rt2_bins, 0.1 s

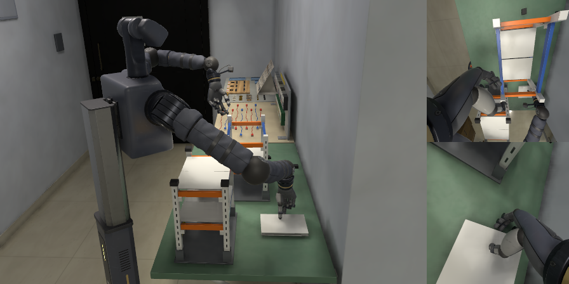R 508 -279 25, -31 -28 -91, 69 60 -42, 40, tips 15 19 124, 24 74 125, 6 74 126, -10 40 66, -21 39 60. L 502 104 408, -6 -87 -48, 2 -49 87, 40, tips 15 -19 124, 24 -74 125, 7 -74 125, -10 -40 66, -21 -39 60. Base. Camera -444 -1335 903, 48 80 -36, 85 -53 -4

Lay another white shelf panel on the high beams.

0 124 123 128 128 128 128 148 128 128 128 128 128 128 128 128 128 128 128 128 128 128 128 128 128 128 128 128 128 150 128 128 128 128 128 128 128 128 128 128 128 128 128 128 128 128 128 128
